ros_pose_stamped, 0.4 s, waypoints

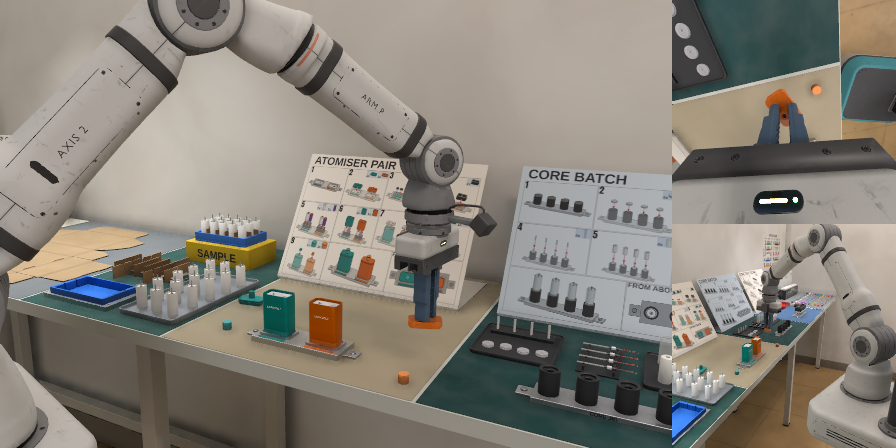R 622 -189 892, 0 0 -100, -99 -16 0, 11. Base. Camera -61 -696 1208, 68 70 -21, 72 -70 0
pose: {position: {x: 0.6222, y: -0.1891, z: 0.8924}, orientation: {x: -0.761, y: 0.649, z: -0.001, w: 0.001}}
gripper: {position: 0.0109}
base: {forward: 0.0000, left: 0.0000, turn_left: 0.000}

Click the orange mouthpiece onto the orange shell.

pose: {position: {x: 0.5855, y: -0.0951, z: 0.9225}, orientation: {x: -0.685, y: 0.729, z: 0.002, w: 0.003}}
gripper: {position: 0.0081}
base: {forward: -0.0001, left: 0.0000, turn_left: 0.000}
